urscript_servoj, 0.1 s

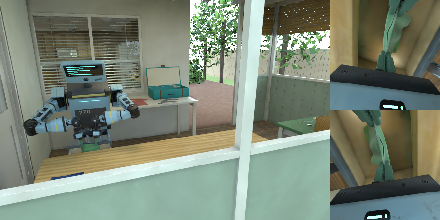R joints 88 36 -89 132 57 -87 5, 334 -90 812, 9 12 -99, 100 0 9, 4. L joints 104 20 -105 124 62 -76 18, 335 13 810, 10 -12 -99, -99 0 -10, 3. Torso joints 415. Base. Camera 2086 32 1547, -91 31 -26, 32 95 -2
servoj([1.5341, 0.6301, -1.5567, 2.3023, 0.9935, -1.5113, 0.0794]) # right
rq_move(245) # right
servoj([1.8112, 0.3406, -1.8262, 2.1570, 1.0875, -1.3291, 0.3161]) # left
rq_move(248) # left
set_torso([0.415])
set_base([0.000, 0.000, 0.0000])

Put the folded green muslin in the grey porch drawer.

servoj([1.5248, 0.6297, -1.5749, 2.2916, 0.9219, -1.4983, 0.0753]) # right
rq_move(242) # right
servoj([1.8047, 0.3368, -1.8474, 2.1473, 1.0205, -1.3289, 0.3261]) # left
rq_move(255) # left
